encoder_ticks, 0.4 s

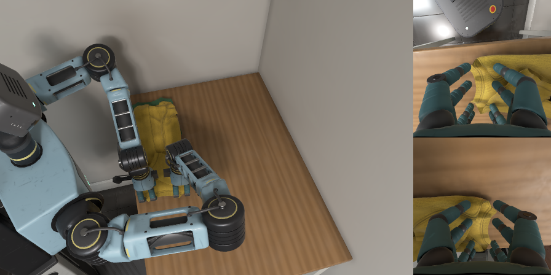R joints 97 39 -118 119 -93 66 20, 368 -115 29, -5 3 -100, -52 -85 0, 37, tips 19 -27 131, 19 27 132, -19 27 131, -19 -26 131. L joints 98 0 -115 114 -96 64 173, 275 -58 29, 4 -2 -100, 52 85 0, 37, tips 19 27 131, 19 -27 131, -19 -27 131, -19 27 132. Torso joints 667. Base. Camera 114 -547 1033, 38 43 -82, 76 -65 1
3155,2492,708,3399,987,2798,2274,37,19,-27,131,19,27,132,-19,27,131,-19,-26,131,3164,2050,744,3348,956,2778,4014,37,19,27,131,19,-27,131,-19,-27,131,-19,27,132,667,0,0,2048

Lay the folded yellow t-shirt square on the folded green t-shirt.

3138,2485,699,3390,969,2784,2279,37,19,-27,131,19,26,131,-19,27,131,-19,-26,131,3139,2048,735,3337,930,2778,4017,37,19,27,131,19,-27,131,-19,-27,131,-19,26,132,667,0,0,2048
